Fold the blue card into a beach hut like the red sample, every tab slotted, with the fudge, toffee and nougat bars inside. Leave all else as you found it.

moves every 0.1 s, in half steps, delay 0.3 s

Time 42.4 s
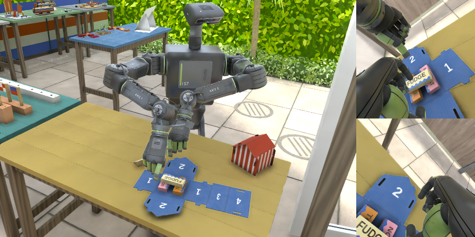C527 R491669470502600508479508403034t515513609i515580610m506544575r490540566l479539559e442606545 L504668502497600492528509596034t515487609i515419610m506457575r491460566l479461560e584602550

L502496502
R502496498 L503496504
R498490474500496500500 L507488517500498500500
R495486450500494500500 L511484535500494500500
R489504441 L513502549e510490503
R486530445 L514530557e512504500
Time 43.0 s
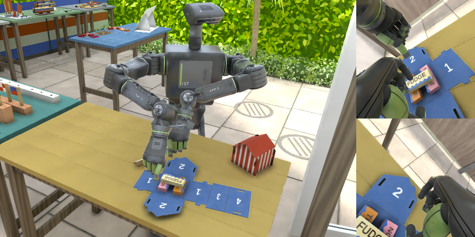C527 R491669469502600508479508403034t515513609i515580610m506544575r490540566l479539559e442607545 L504668502497600492528509596034t515487609i515419610m506457575r491460566l479461560e584602550

R485550450 L516550556e508522497
R487558455 L515558550e505532495
R491562465 L514562540e503536495
R494566473 L509564533e499538496
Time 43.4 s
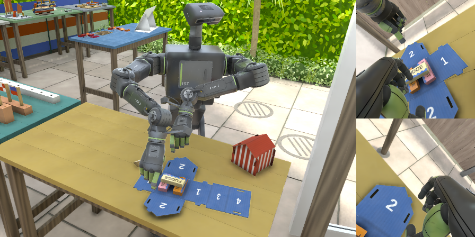C527 R488671457502600508482508402034t515513609i515580610m506544575r490540566l479539559e450611542 L507670511498600491525509596034t515487609i515419610m506457575r491460566l479461560e586600550

R499562490 L505562518
R501552506 L500552502
R502530516 L499532492
R505508518 L496510488
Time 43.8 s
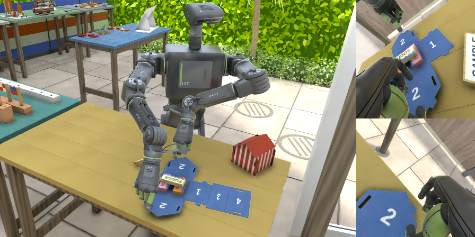C527 R486682449502600508482508402034t515513609i515580610m506544575r490540566l479539559e461621540 L509681519498600492525509596034t515487609i515419610m506457575r491460566l479461560e587607549

R504484516 L496486488
R504472514 L499474494
R506462513e486474500 L501464492
R506460515e486470500 L498460488
